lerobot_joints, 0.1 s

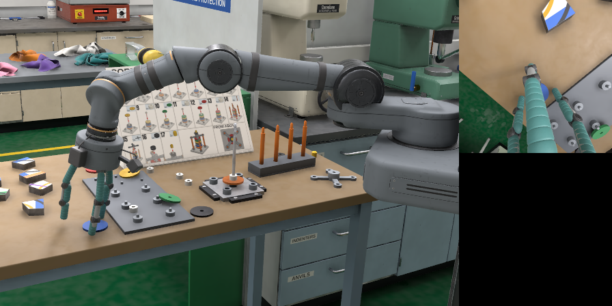R joints -15 -9 76 36 -18 66 -44, 736 280 819, 19 8 -98, 76 -64 9, 83. Torso joints 753. Camera -2 1298 1401, 35 -88 -32, -93 -37 3
{"j1.pos": -15.2, "j2.pos": -9.4, "j3.pos": 76.3, "j4.pos": 36.1, "j5.pos": -18.3, "j6.pos": 65.6, "j7.pos": -43.7, "grip.pos": 65, "t1.pos": 753.2}

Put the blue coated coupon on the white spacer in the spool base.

{"j1.pos": -15.2, "j2.pos": -9.4, "j3.pos": 76.5, "j4.pos": 36.0, "j5.pos": -18.1, "j6.pos": 65.4, "j7.pos": -43.7, "grip.pos": 65, "t1.pos": 753.2}
